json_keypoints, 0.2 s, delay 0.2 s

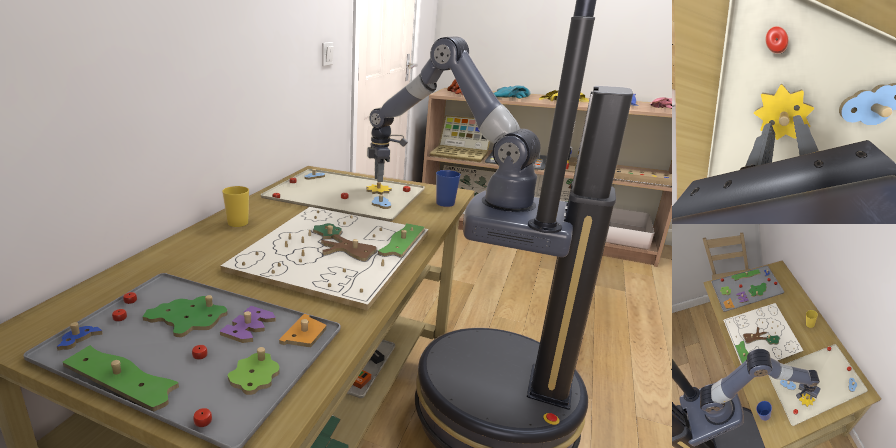R 545 -120 878, 0 0 -100, -58 81 0, 29. Base. Camera -90 1579 1449, 40 -83 -39, -90 -43 1
{"arm": {"points": [544.7, -120.2, 998.4, 559.5, -140.0, 878.4, 530.7, -99.8, 878.4]}, "base": [0.0, 0.0, 0.000]}

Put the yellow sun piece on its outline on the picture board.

{"arm": {"points": [544.3, -119.4, 993.3, 559.0, -139.2, 873.2, 530.2, -99.0, 873.3]}, "base": [0.1, -0.1, 0.000]}
